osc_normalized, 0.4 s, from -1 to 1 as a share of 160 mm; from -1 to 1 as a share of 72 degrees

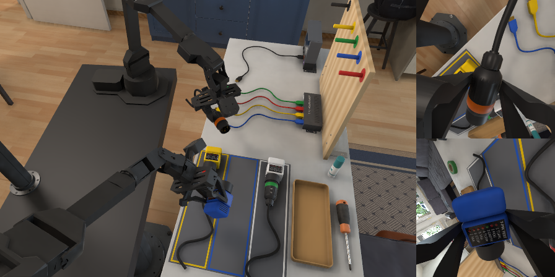R 394 -60 152, 71 -11 -69, -66 20 -72, 52. L 377 231 151, 8 -3 -100, 88 47 5, 37. Camera 399 -417 847, -5 63 -78, 100 8 0

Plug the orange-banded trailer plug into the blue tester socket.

[-0.252, 0.232, 0.035, -0.093, -0.319, 0.100, -0.29, -0.188, -0.164, -0.007, 0.011, 0.028, -0.220, 0.17]
